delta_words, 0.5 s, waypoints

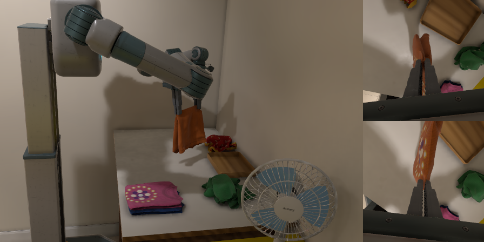R 10 476 1570, 13 99 2, 74 -8 -67, 4. L 106 477 1678, 2 97 -24, 75 -17 -64, 7. Base. Camera 1539, 2 32 95, 100 -5 0

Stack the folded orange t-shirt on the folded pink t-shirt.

R right 0 tipaway 0 close 4 L right 0 tipaway 0 close 6 B484554338
